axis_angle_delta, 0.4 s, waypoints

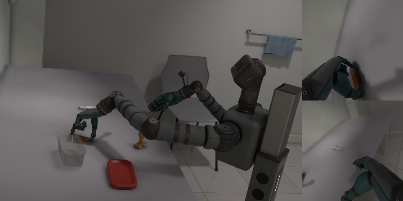R 509 -74 823, 16 81 -57, 90 -36 -26, 96, tips 15 -12 123, 21 106 124, 4 106 125, -13 107 122, -28 104 102. L 615 348 764, -8 43 -90, -97 -23 -2, 54, tips 15 1 124, 15 -93 126, 6 -44 74, -10 -40 66, -21 -39 60. Camera -399 1561 1535, 47 -81 -34, -83 -54 15

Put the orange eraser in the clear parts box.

right position: 0.0 0.0 0.1; rotation: 0.65 -0.74 0.13 0.1
left position: 0.0 0.2 -0.4; rotation: -0.11 0.64 0.76 0.1; gripper: 4.7; thumb: 0.1 -0.7 0.1; index: 0.0 0.5 0.0; middle: 0.0 0.0 0.0; ring: 0.0 0.0 0.0; little: 0.1 -0.1 0.1
